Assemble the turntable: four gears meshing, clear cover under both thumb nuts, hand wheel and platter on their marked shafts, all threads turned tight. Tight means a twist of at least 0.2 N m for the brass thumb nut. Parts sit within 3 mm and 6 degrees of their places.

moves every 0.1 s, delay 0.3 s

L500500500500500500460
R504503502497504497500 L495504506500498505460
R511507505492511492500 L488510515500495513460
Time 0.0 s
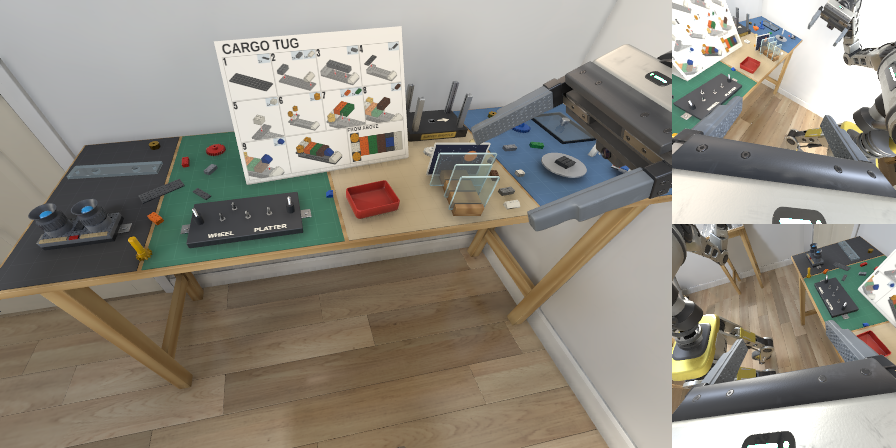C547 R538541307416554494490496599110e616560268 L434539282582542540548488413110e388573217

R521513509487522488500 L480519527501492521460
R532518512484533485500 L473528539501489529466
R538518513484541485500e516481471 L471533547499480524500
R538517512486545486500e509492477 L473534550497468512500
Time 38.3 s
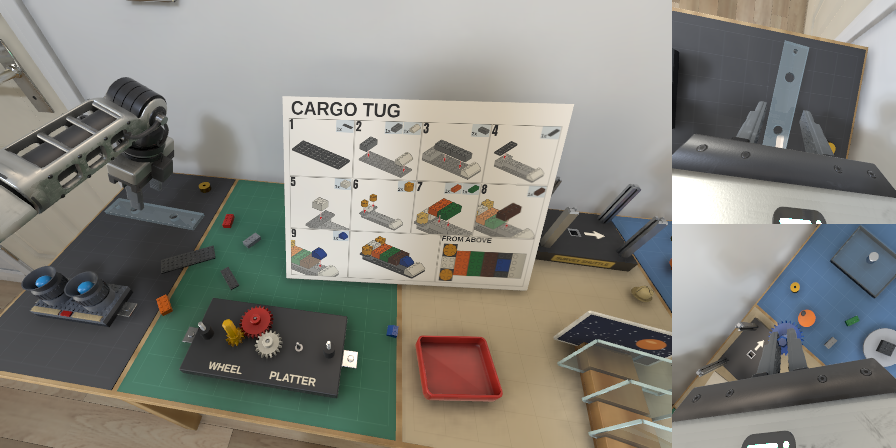C547 R637567333528590533575500434011e630524244 L404599361460591509521500598048e407550287

R436496493500482501500
R436495491499482500500
R436496491499481500500
R435497493500480501500
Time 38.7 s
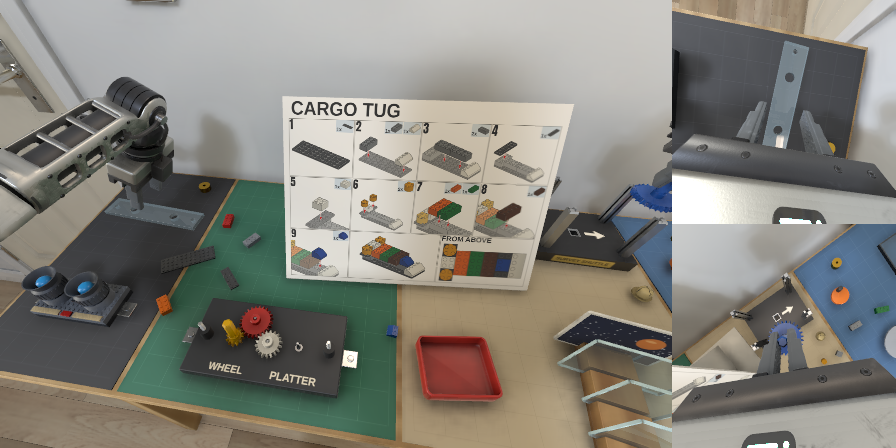C547 R609564332519590539590500456011e630524247 L404599361460591509521500598048e407550287

R435499496500480501500e493508535
R435502498500479501500e489508541
R436506499499479501500e483509545
R436509498500480500500e479512547
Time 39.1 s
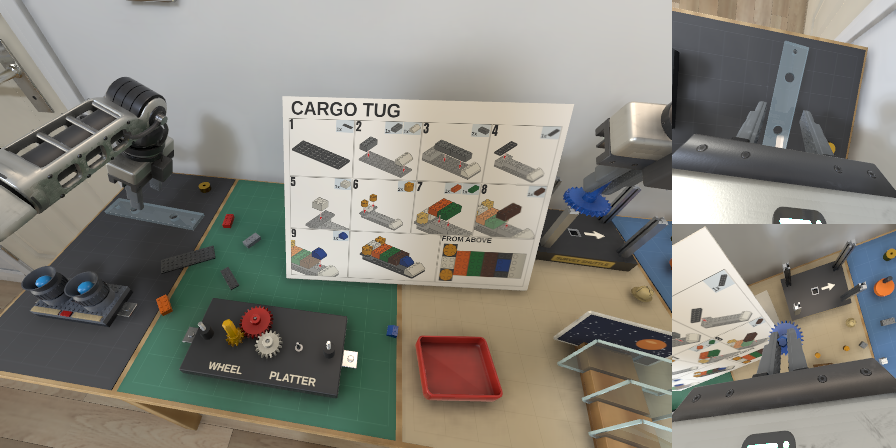C547 R580563328507590543599500484011e628528259 L404599361460591509521500598048e407550287

R437513496500481500500e475513546
R438515493500481501500e470514543
R439515489500482501500e468514540
R440515484500483501500e463513538
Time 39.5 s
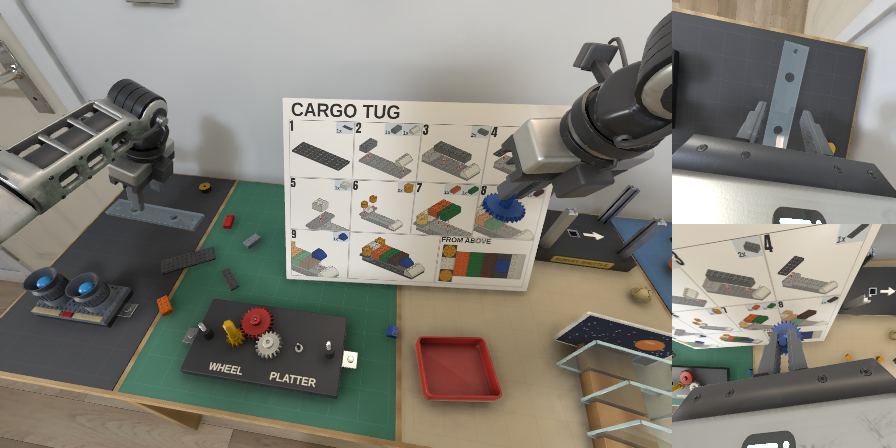C547 R552566327494590542599500515011e619533279 L404600361460591509521500598048e407551287

R442515479500483500500
R445515473500483500500
R450515465500482501500
R456515457500481501500
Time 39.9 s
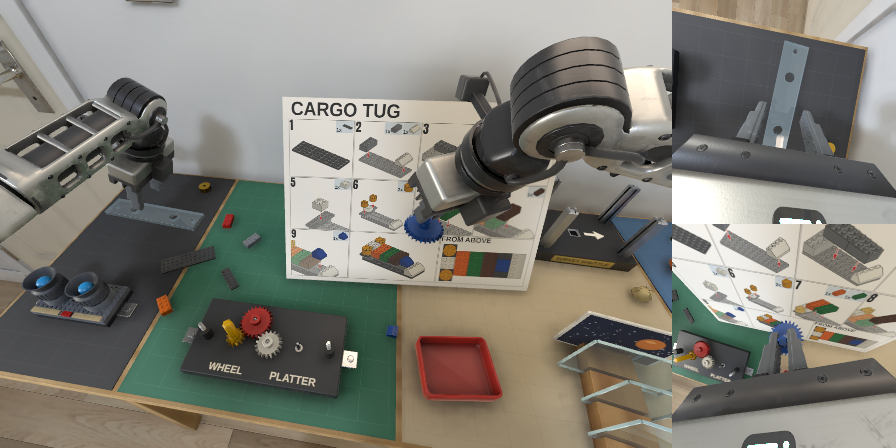C547 R524573320482590539591500542011e602539297 L404599361460591509521500598048e407550287

R464515452500481500500
R470515451500482500500
R477514459499485500500
R484513470499489500500
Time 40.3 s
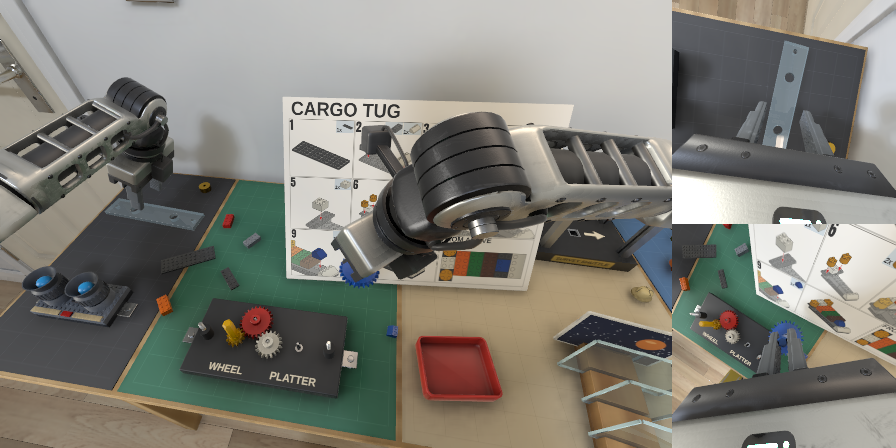C547 R503579303472590532576500565011e585546306 L404599361460591509521500598048e407550287

R491515482e488509501
R496516490e496508499
R499510496500500500500
R500504499
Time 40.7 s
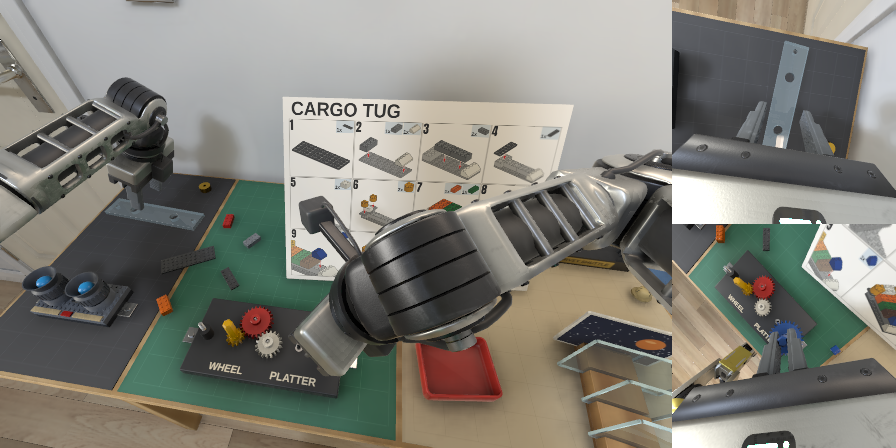C547 R494586287466591526561500579011e574552308 L404599361460591509521500598048e407550287

hold
hold
hold
hold
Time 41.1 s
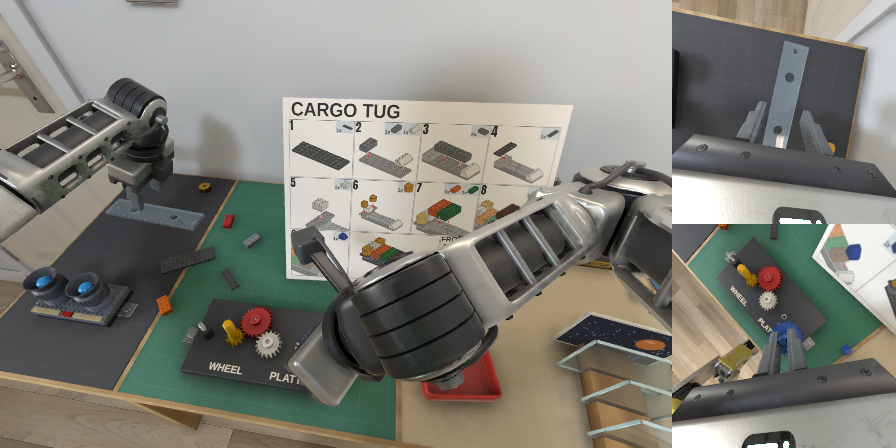C547 R494590286466590526561500579011e574553307 L404600361460591509521500598048e407551287

hold
R491500507
R483503513500499500500
R482508514
R485514512
R491516507
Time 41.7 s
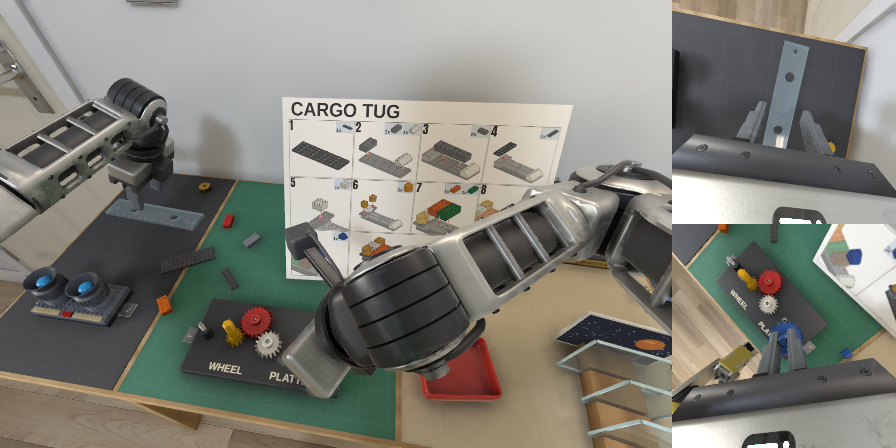C547 R490590288466591525560500580011e572553308 L404600361460591509521500598048e407551287

R497516502
R500514500
R500512500500499500500
R500511500
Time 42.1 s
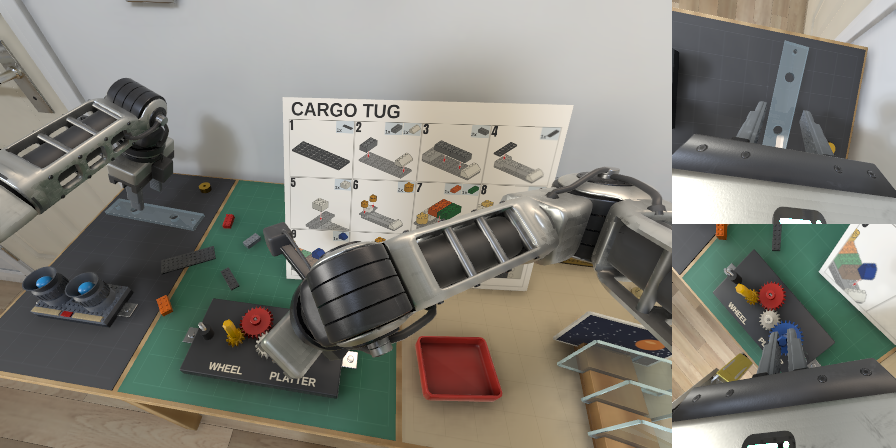C547 R486597292466591525560500580011e570556307 L404600361460591509521500598048e407550287

R500510501
R500506501
hold
hold
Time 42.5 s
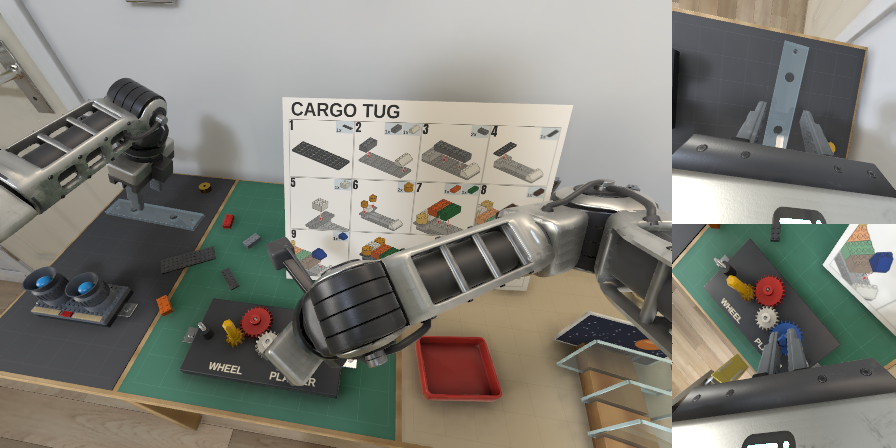C547 R486602292466591525559500580011e571559305 L404600361460591509521500598048e407550287

R500501500500500500513
hold
R500500500
hold
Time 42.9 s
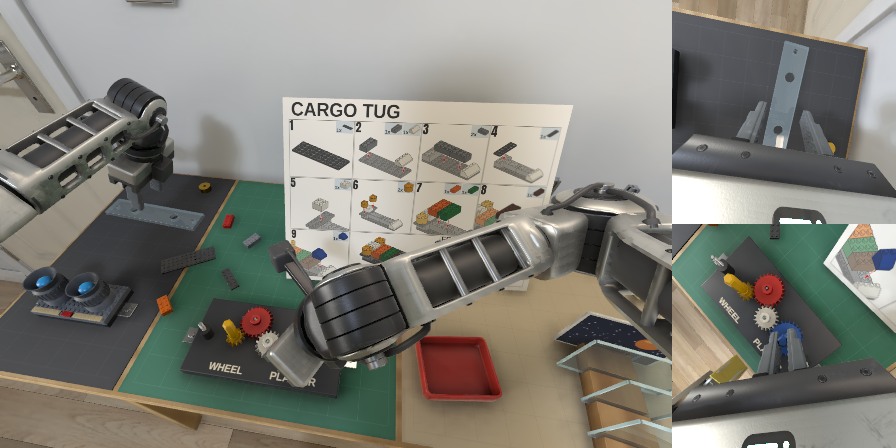C547 R486602292466591525559500580024e571559305 L404600361460591509521500598048e407551287

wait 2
R501488500500500500525 L500500500500500500520
R503475501500501500500 L500501500
R514469513501506500500 L497508501
R527469528501511500500 L494515502
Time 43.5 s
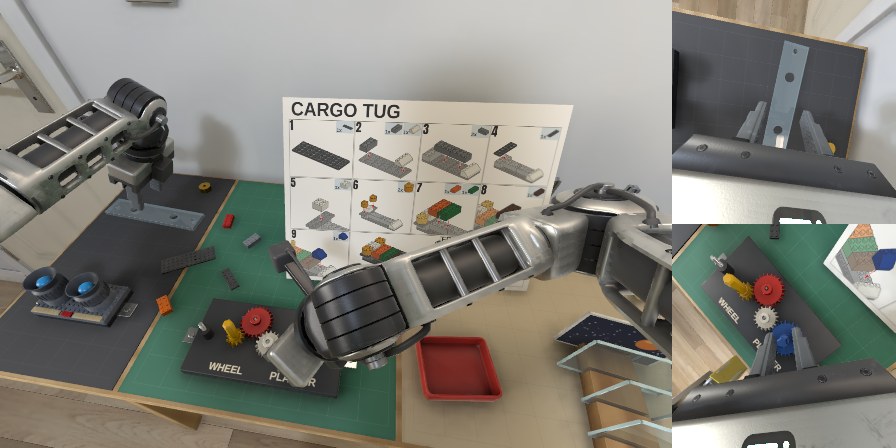C547 R486602292466591525559500580025e571558306 L404600361460591509521500598048e407551287

R537477538500516501500 L493520503500501500500
R543486542501518501500e546483487 L493522503
R549491539501519501500e548483481 L495520501
R554492532501518501500 L497515501
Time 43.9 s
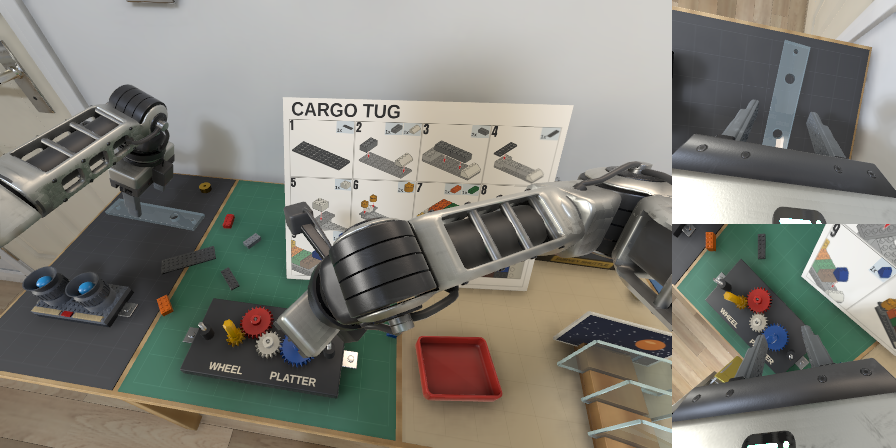C547 R494588300468590530569500573049e582550305 L403604362460591509521500598068e408552287

R558492524501518500500 L499508500
R560493519501518500500
R561493516501518500500
R562492514501518500500
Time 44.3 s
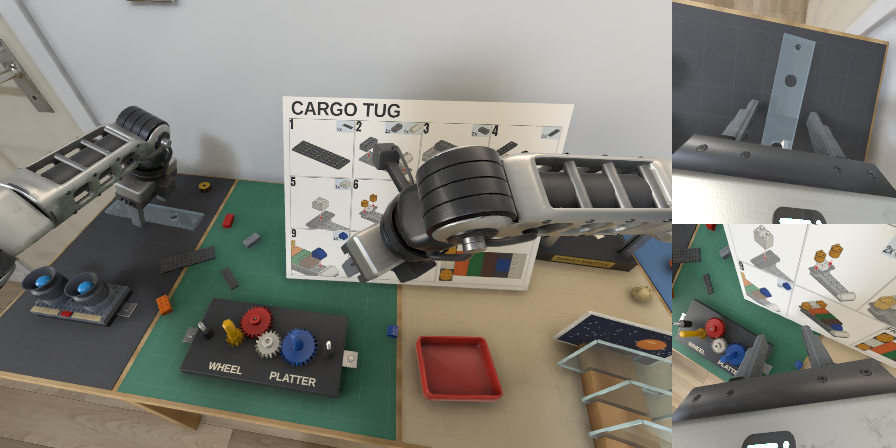C547 R517584316477589539586501551049e604543294 L401612362460591509522500598068e410554287

R563492511501519500500
R563492507502520500500
R563491502502520499500
R564490497501521499500
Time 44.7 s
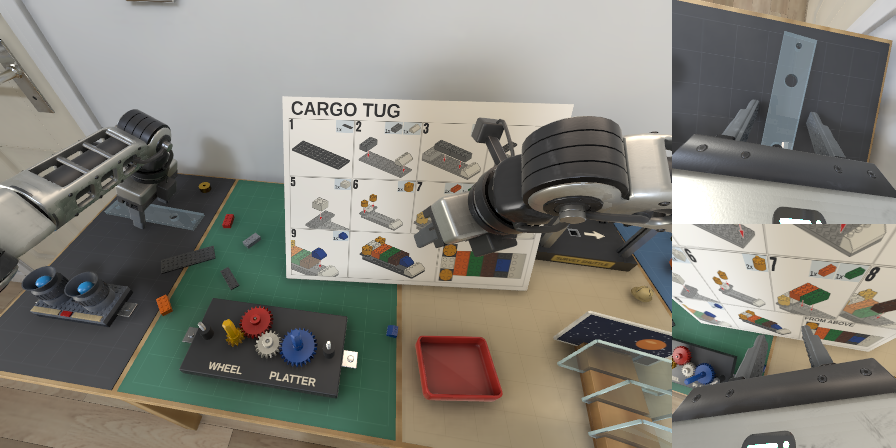C547 R544580323488589545597501524049e621536274 L401612362460591509522500598068e410554287

R564490493501522500500
R563490491502522500500
R563491497501521499500
R562492506501519499500e501492473
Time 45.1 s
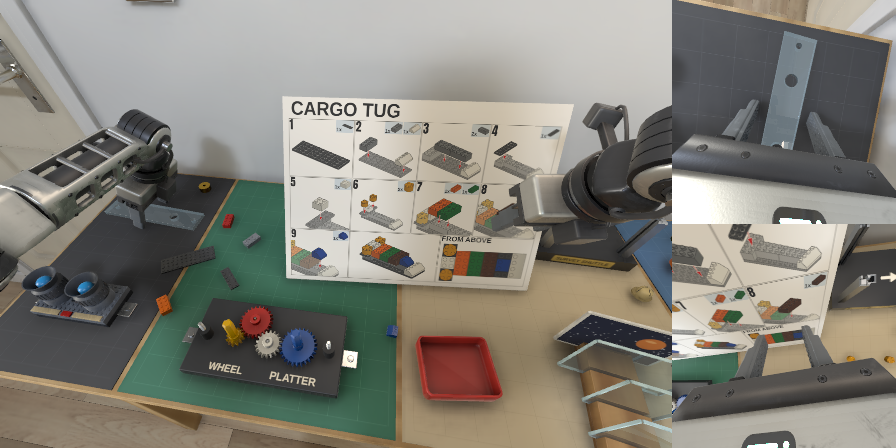C547 R573576324503588548600501493049e630527251 L401612362460591509522500598068e410554287

R561494514501516499500
R561496519501514499500
R560501519500513499500
R559505519501512499500
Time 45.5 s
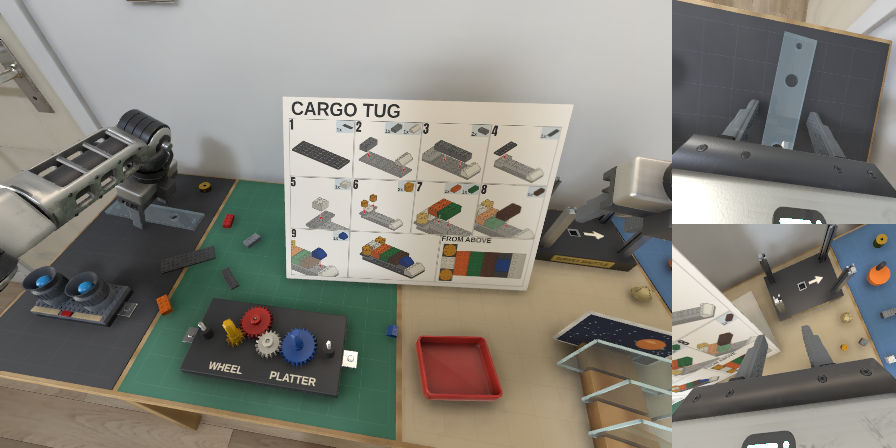C547 R601573324518586547593501463049e630522238 L401612362460591509522500598068e410554287

R559509518501512499500
R560513516501511499500
R559516515501511499500
R558519515500511499500
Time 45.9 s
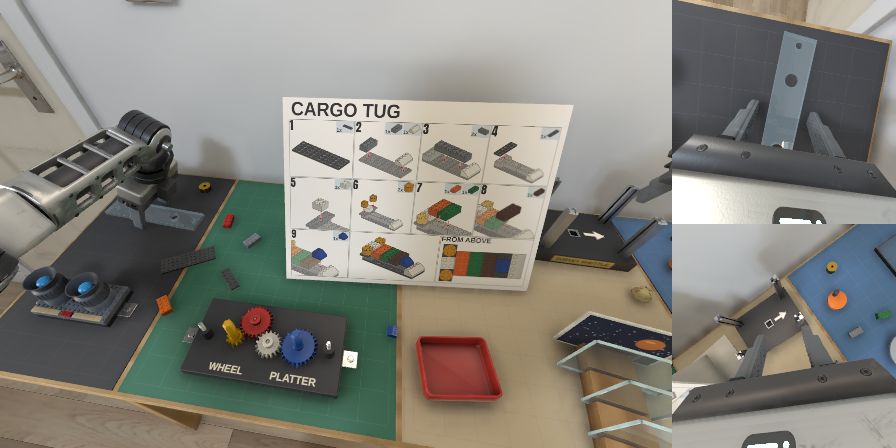C547 R627573333528586543584501445049e630523240 L401612362460591509522500598068e410554287

R556522515500510499500
R552525514501509499500
R538531511501506499500
R521536508
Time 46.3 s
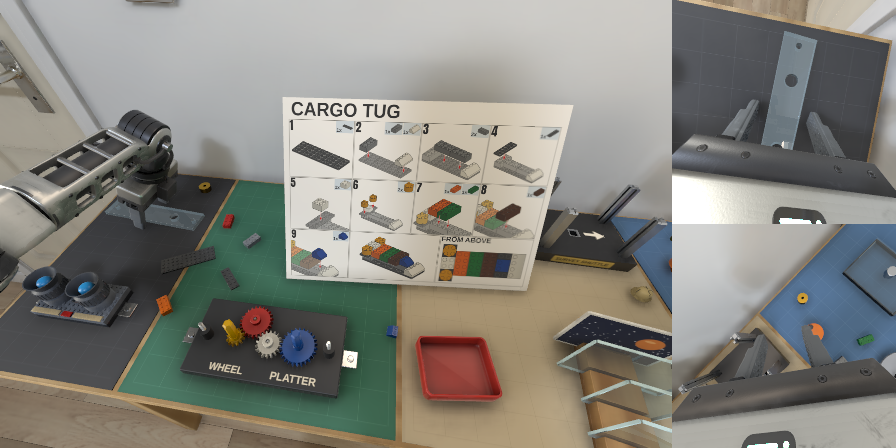C547 R654581340535586538573500432049e630526249 L401612362460591509522500598068e410554287

R509532506
R502524504
R500513502
R500504501
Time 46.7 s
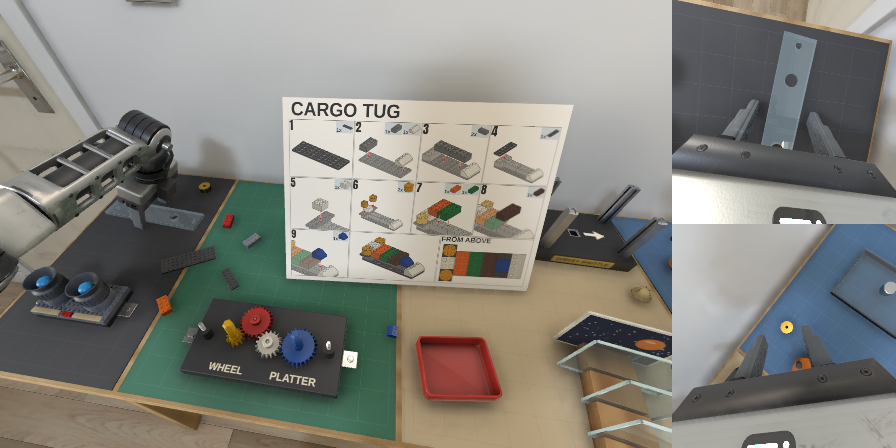C547 R669594344538585536568500426049e628531257 L401612362460591509522500598068e410554287

hold
hold
L500500500500500500460
L500500500500500500460
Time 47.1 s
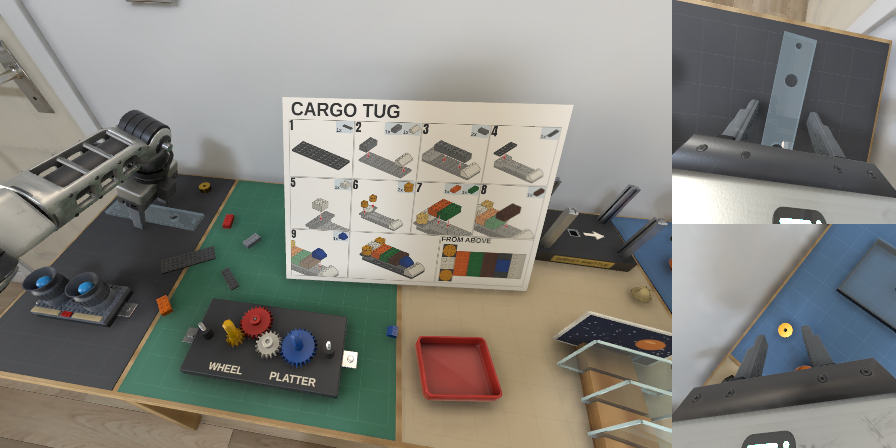C547 R669599345539585536568500427049e628533258 L401612362460591509522500598068e410554287

L500500500500500500460
L500500500499500500460
L500500500500500500490
L500500500500500500490
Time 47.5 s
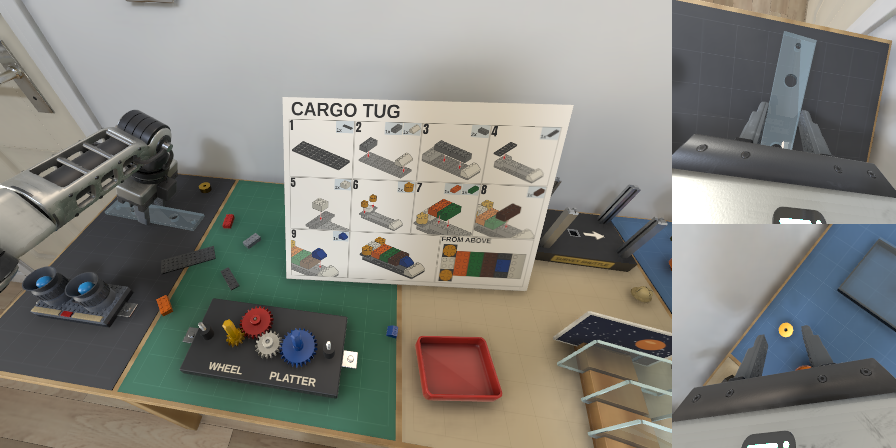C547 R669599345539585536568500427049e628533258 L401612362460591509522500598043e410554287

L500500500500500500490
L500500500
hold
hold
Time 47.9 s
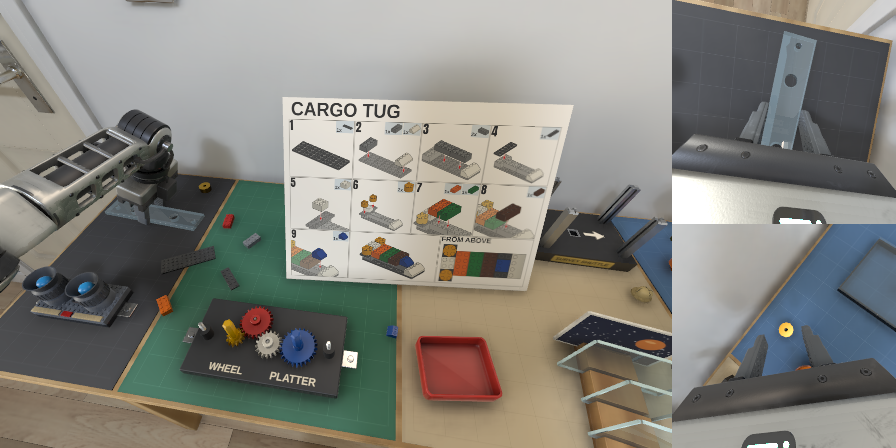C547 R669599345539585536568500427049e628533258 L401612362460591509522500598043e410554287

hold
L501488499
L504476497499503500500
L516473488494517497500
L529477478489532494500
L536480471488540493500
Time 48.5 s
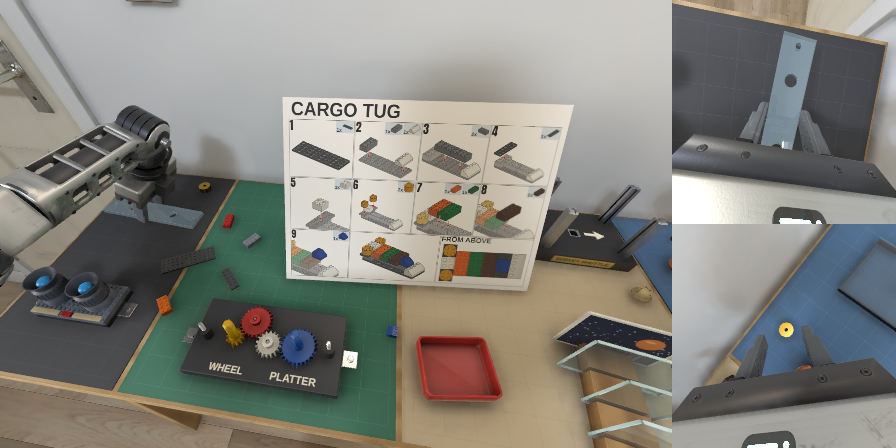C547 R669599345539585536568500427049e628533258 L402607362460591509524501597043e408553286

L539482468489544492500
L540483466490546492500
L541483466491548492500
L542482464491549492500
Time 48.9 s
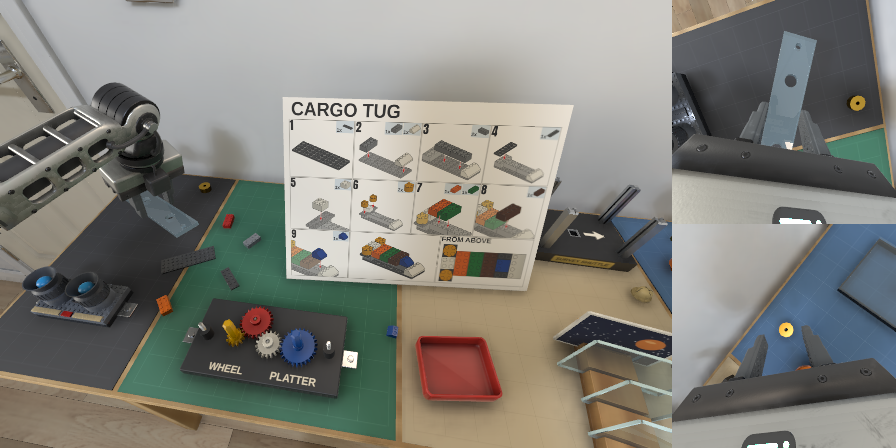C547 R669599345539585536568500427049e628533258 L416597350476596513573509568043e397551279

L543481462492549492500
L543481461496549491500
L542481461499550491500
L542481460501550490500
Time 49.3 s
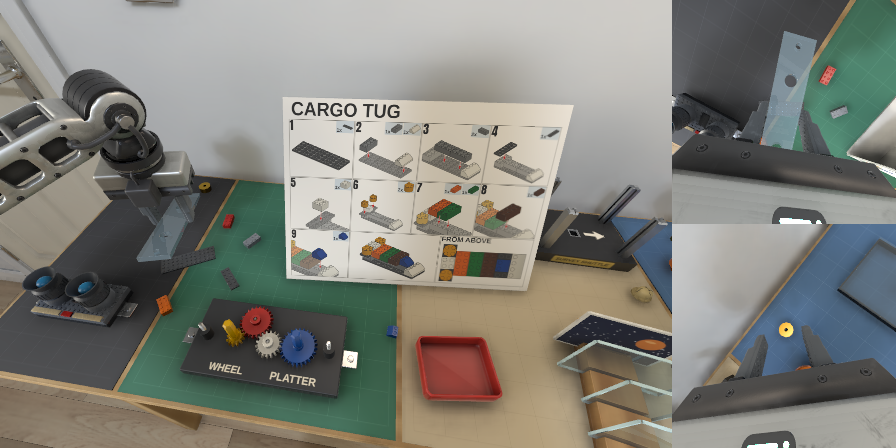C547 R669599345539585536568500427049e628533258 L435589335496599511600504500043e391549274

L542481459502549490500
L540485460503549489500
L538491461504549489500
L538502460506546489500
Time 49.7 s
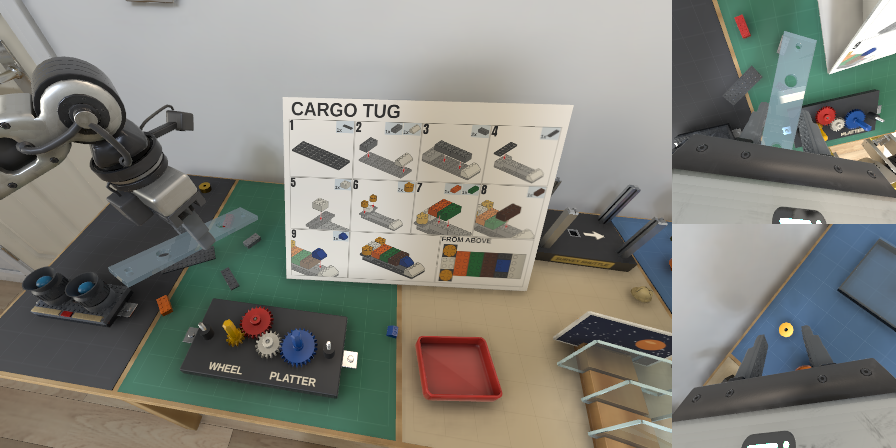C547 R669599345539585536568500427049e628533258 L453581317517598507572492432043e389548271

L538512458508541489500
L531517466507533490500
L521519477505525492500
L511520487503513495500
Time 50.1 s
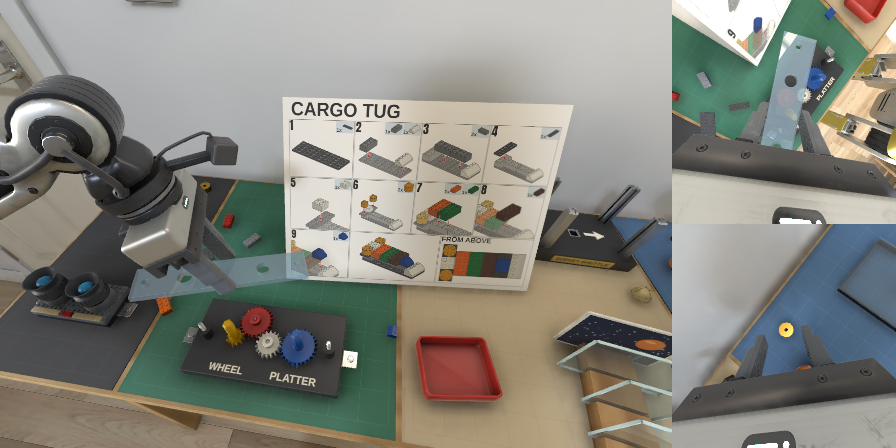C547 R669599345539585536568500427049e628533258 L470582299535594498510495401043e389552269

L505519493501504498500
L502511498
L500504500
hold
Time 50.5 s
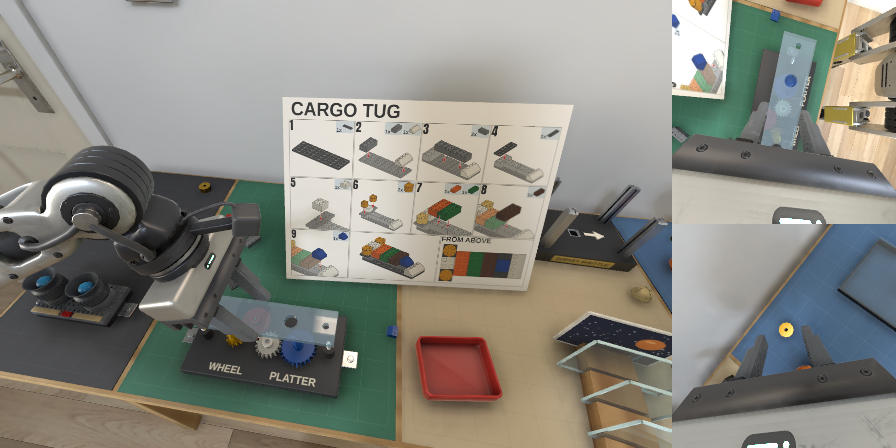C547 R669599345539585536568500427049e628533258 L476590292541591494486500401043e390558266

hold
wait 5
L501505500
L501511500500499500500
L501512500
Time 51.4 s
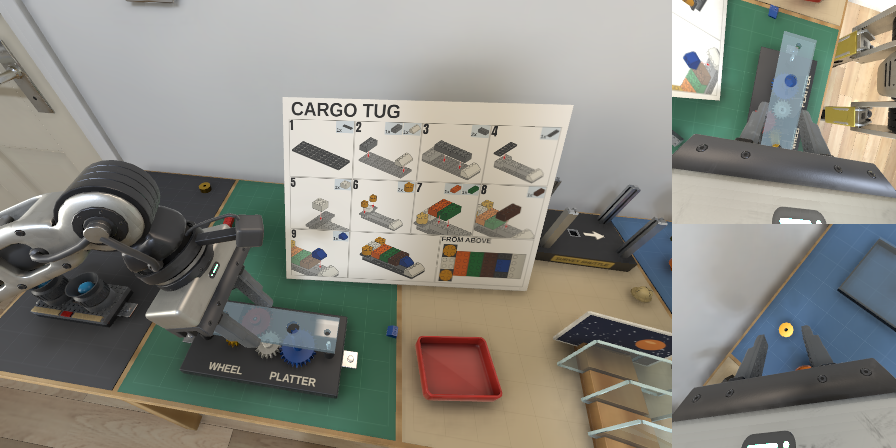C547 R669599345539585536568500427049e628533258 L476591292541591494486500401043e390558266

L500510500
L500510500
L500511500
L499511500
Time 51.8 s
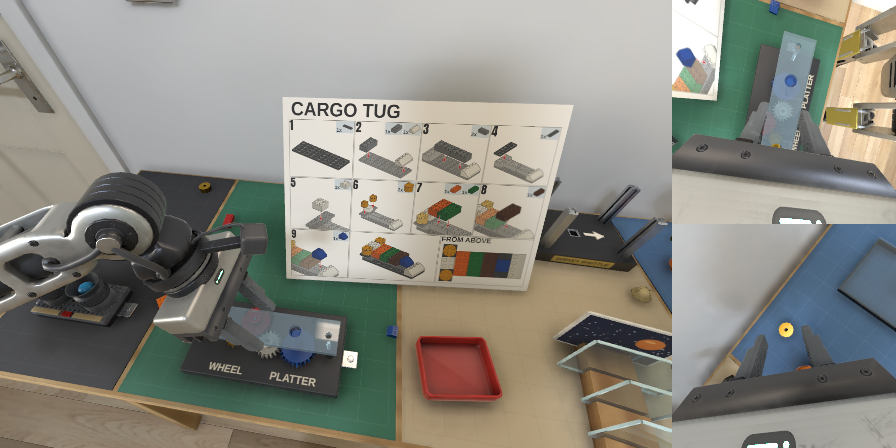C547 R669599345539585536568500427049e628533258 L476595292541591494487500401043e390560265

L499510500
L500509500
L500509500
L500506500
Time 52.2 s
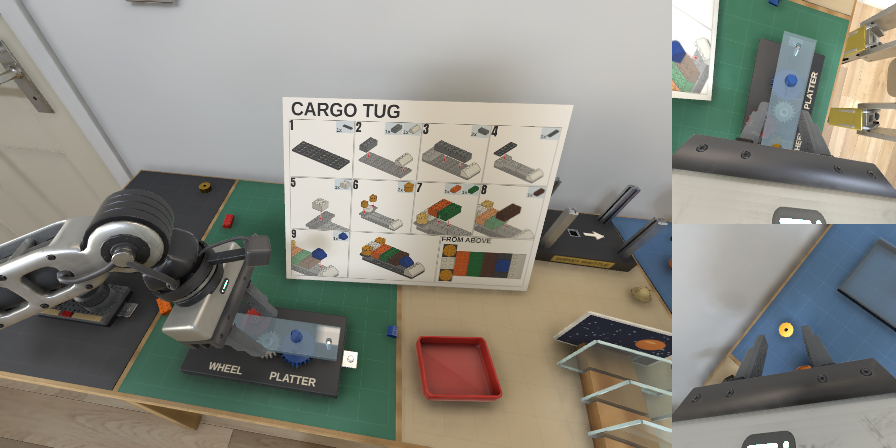C547 R669599345539585536568500427049e628533258 L476600292541591494487500401043e390562263

hold
hold
L500502500500500500513
hold
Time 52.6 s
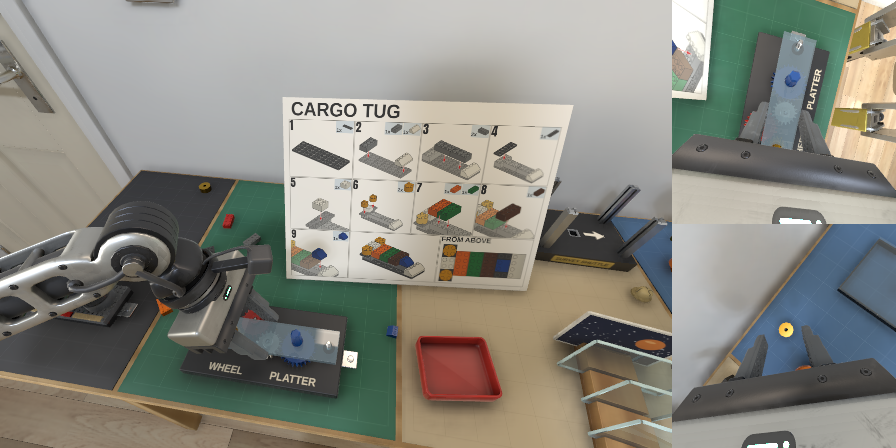C547 R669599345539585536568500427049e628533258 L476603292541591495487500401043e390563262

hold
hold
hold
hold
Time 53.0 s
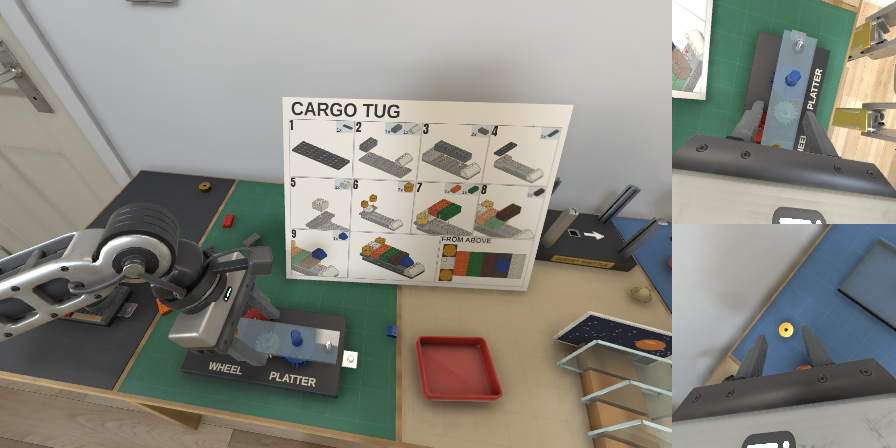C547 R669599345539585536568500427049e628533258 L476603292541591495487500401056e390563262

R503508503 L499487501
R506516505 L496475504500499500500
R508521506 L490468518500490502500
R507521506 L483466534500481504500
R504519504 L478475546500475504500
R502515501e497503509 L475487553500471503500
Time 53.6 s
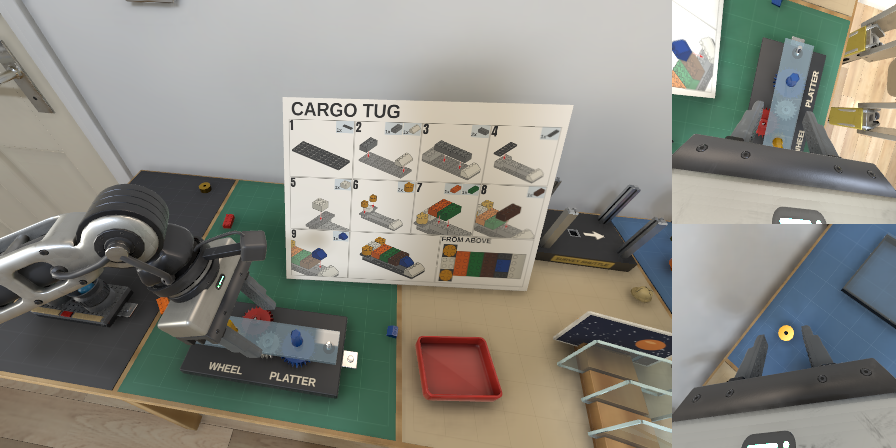C547 R671605347538585536568500427049e627536262 L474594296540591497493500400056e389559265

R501508500e498499504 L473497556501468502500
Re500501502 L471502557502465502500
L469505557503465502500
R500500500 L468506557503466502500
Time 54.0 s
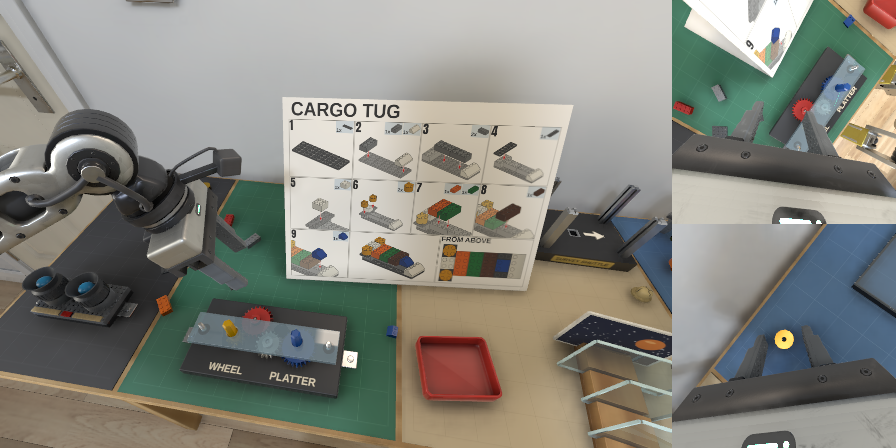C547 R672611348538585536568500427049e625538266 L463587318533593513536501407056e389554268

L467506556504466500500
L466506556506465498500
L465505554507464498500
L465505553507465497500
